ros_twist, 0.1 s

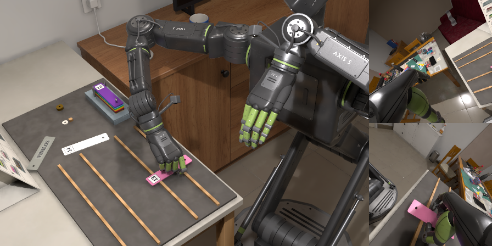R 370 -208 853, 0 -2 -100, 17 98 -2, 19, tips 16 22 107, 17 68 108, 6 44 65, -10 41 57, -21 40 52. L 366 92 1190, 0 0 -100, -100 0 0, 96, tips 15 12 123, 21 -106 124, 4 -106 125, -13 -107 122, -28 -104 102. Base. Camera 1082 577 1945, -53 -54 -65, -67 74 -6

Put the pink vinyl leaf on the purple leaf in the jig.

right_twist: {linear: {x: 0.005, y: 0.001, z: 0.028}, angular: {x: 0.00, y: 0.00, z: 0.00}}
right_gripper: {position: 0.004}
right_thumb: {thumb_x: 0.000, thumb_y: 0.000, thumb_z: 0.000}
right_index: {index_x: 0.000, index_y: 0.000, index_z: 0.000}
right_middle: {middle_x: 0.000, middle_y: 0.010, middle_z: -0.015}
right_ring: {ring_x: -0.009, ring_y: 0.007, ring_z: -0.004}
right_little: {little_x: -0.004, little_y: 0.010, little_z: -0.007}
left_twist: {linear: {x: 0.000, y: 0.000, z: 0.000}, angular: {x: 0.00, y: 0.00, z: 0.00}}
left_gripper: {position: 0.096}
left_thumb: {thumb_x: 0.000, thumb_y: 0.000, thumb_z: 0.000}
left_index: {index_x: 0.000, index_y: 0.000, index_z: 0.000}
left_middle: {middle_x: 0.000, middle_y: 0.000, middle_z: 0.000}
left_ring: {ring_x: 0.000, ring_y: 0.000, ring_z: 0.000}
left_little: {little_x: 0.000, little_y: 0.000, little_z: 0.000}
cmd_vel: {linear: {x: 0.000, y: 0.000}, angular: {z: 0.00}}
